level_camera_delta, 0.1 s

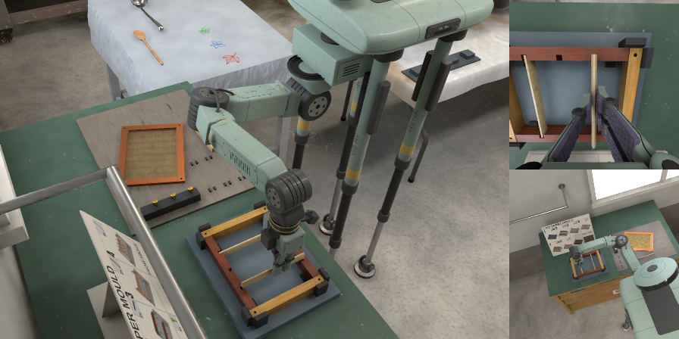R 93 909 621, 0 100 0, 51 0 -86, 7. Base. Camera 990, 3 70 71, 100 -4 0

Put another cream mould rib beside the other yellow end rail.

R500514500500500501493 B500500500
